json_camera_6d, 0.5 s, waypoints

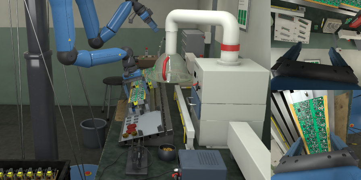R 9 18 1707, 26 93 25, -96 23 12, 89. L 122 -379 1951, 64 68 34, -2 -43 90, 94. Base. Camera 608, 0 -96 -28
{"right": {"position": [0.009, 0.018, 1.707], "rotation": [-0.053, 0.271, -0.961, -0.965, 0.234, 0.119], "gripper": 0.089}, "left": {"position": [0.122, -0.379, 1.951], "rotation": [-0.765, 0.588, 0.262, -0.023, -0.431, 0.902], "gripper": 0.094}, "base": [0.000, 0.000, 0.000]}

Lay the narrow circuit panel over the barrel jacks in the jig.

{"right": {"position": [0.012, 0.024, 1.709], "rotation": [-0.052, 0.276, -0.960, -0.964, 0.237, 0.120], "gripper": 0.083}, "left": {"position": [0.121, -0.380, 1.951], "rotation": [-0.765, 0.589, 0.262, -0.023, -0.431, 0.902], "gripper": 0.094}, "base": [0.000, 0.000, 0.000]}
